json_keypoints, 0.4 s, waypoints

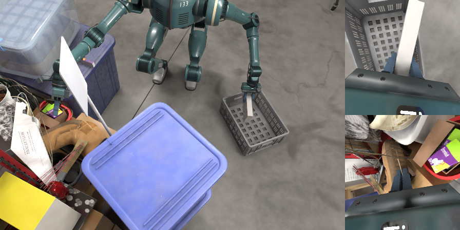R 755 -393 646, 75 -6 -66, -61 -46 -64, 4. L 219 524 275, 35 6 -93, 19 -98 1, 33. Camera 1244 249 1703, -49 -10 -87, -22 97 1
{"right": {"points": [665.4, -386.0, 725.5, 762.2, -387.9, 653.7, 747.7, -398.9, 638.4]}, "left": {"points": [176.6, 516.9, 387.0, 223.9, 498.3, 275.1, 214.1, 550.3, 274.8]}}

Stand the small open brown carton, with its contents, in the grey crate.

{"right": {"points": [683.9, -370.0, 740.1, 777.6, -372.2, 664.1, 760.7, -382.8, 647.9]}, "left": {"points": [176.3, 516.9, 388.1, 223.5, 500.8, 276.4, 214.6, 547.9, 276.1]}}
